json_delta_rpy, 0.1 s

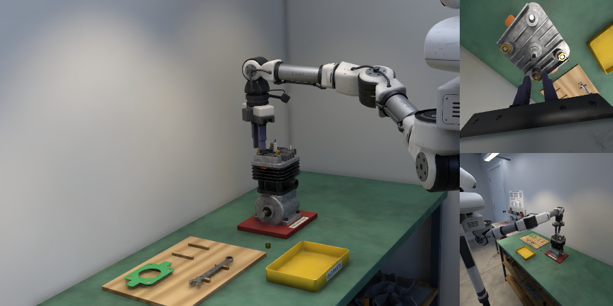R 839 -253 258, 0 0 -100, -86 51 0, 23. Base. Camera -60 1241 680, 54 -80 -25, -84 -55 -6

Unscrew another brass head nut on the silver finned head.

{"arm": {"position": {"x": 0.3, "y": 0.1, "z": -2.4}, "grip": 0.20}}
